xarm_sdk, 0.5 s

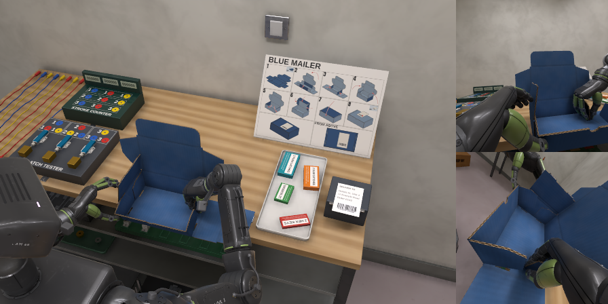R 525 -108 867, 7 1 -100, 21 98 2, 0, tips 14 41 124, 21 54 125, 4 54 125, -12 53 122, -26 52 109. L 432 107 935, 57 -59 -57, -78 -18 -60, 80, tips 15 1 124, 21 -94 126, 4 -94 125, -12 -94 122, -28 -96 107. Base. Camera -247 -487 1868, 70 25 -67, 31 -95 -3
right.set_servo_cartesian([524.6, -107.7, 867.4, 178.8, 3.6, 167.9])
right.set_gripper_position(0)
right.move_thumb(14.3, 40.5, 123.8)
right.move_index(20.6, 54.1, 124.9)
right.move_middle(3.8, 54.3, 125.3)
right.move_ring(-12.1, 53.3, 121.9)
right.move_little(-25.7, 51.8, 109.4)
left.set_servo_cartesian([432.4, 106.8, 934.6, -133.3, -34.3, -107.9])
left.set_gripper_position(710)
left.move_thumb(15.3, 1.3, 123.8)
left.move_index(21.1, -94.1, 125.8)
left.move_middle(3.6, -93.8, 125.4)
left.move_ring(-12.4, -94.5, 121.6)
left.move_little(-27.8, -95.6, 106.7)
base.move(0.0, 0.0, 0.0)

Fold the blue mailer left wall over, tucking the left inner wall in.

right.set_servo_cartesian([522.0, -108.8, 844.6, 179.8, 1.8, 167.9])
right.set_gripper_position(1)
right.move_thumb(16.6, 46.9, 122.0)
right.move_index(20.6, 51.2, 124.0)
right.move_middle(4.0, 52.5, 124.3)
right.move_ring(-12.8, 51.4, 120.7)
right.move_little(-27.0, 50.8, 109.0)
left.set_servo_cartesian([463.2, 99.1, 941.1, -135.6, -32.6, -114.9])
left.set_gripper_position(689)
left.move_thumb(14.6, 0.0, 124.8)
left.move_index(21.1, -94.2, 125.2)
left.move_middle(3.3, -94.2, 125.3)
left.move_ring(-12.5, -94.7, 121.6)
left.move_little(-27.9, -95.4, 107.0)
